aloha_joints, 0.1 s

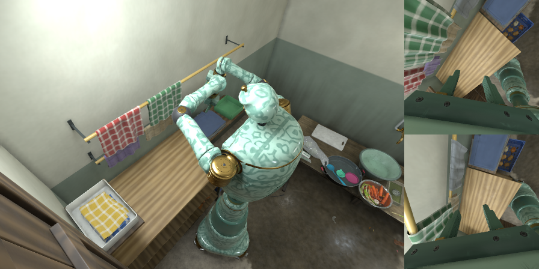R joints 64 47 -42 104 115 -125 -30, 495 -256 1411, 32 19 -93, -82 -44 -37, 51. L joints 98 -10 -86 81 126 -131 75, 410 -93 1410, 32 18 -93, -82 -44 -37, 53. Torso joints 660. Base. Camera -188 635 2275, 41 -50 -76, -75 -66 4
[1.706, -0.171, -1.508, 1.416, 2.195, -2.286, 1.304, 0.48, 1.117, 0.813, -0.726, 1.821, 2.014, -2.178, -0.530, 0.47, 0.660, 0.000, 0.000, 0.000]

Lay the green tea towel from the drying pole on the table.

[1.706, -0.171, -1.508, 1.416, 2.195, -2.287, 1.304, 0.48, 1.117, 0.813, -0.726, 1.821, 2.014, -2.178, -0.530, 0.47, 0.660, 0.000, 0.000, 0.000]
